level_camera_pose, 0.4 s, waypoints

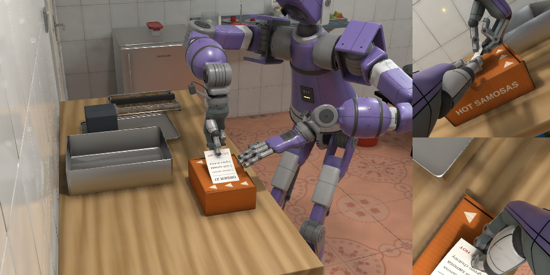R 30 634 1242, 18 70 -69, -21 72 66, 0, tips 15 39 124, 24 52 125, 6 51 125, -10 41 60. L 179 688 1244, -29 96 0, 90 28 34, 29, tips 55 -104 74, 27 -143 97, 5 -153 102, -17 -145 98. Base. Camera 752, 0 43 90, 100 0 0
R507658561518570431479572566000t500500500i500500500m500500500r500500500 L545672561471596500590528534029t500500500i500500500m500500500r500500500 B500500500

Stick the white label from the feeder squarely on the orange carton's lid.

R507663562517574435478567571000t500504499i500499500m500498499 L538678559471596500590528534029
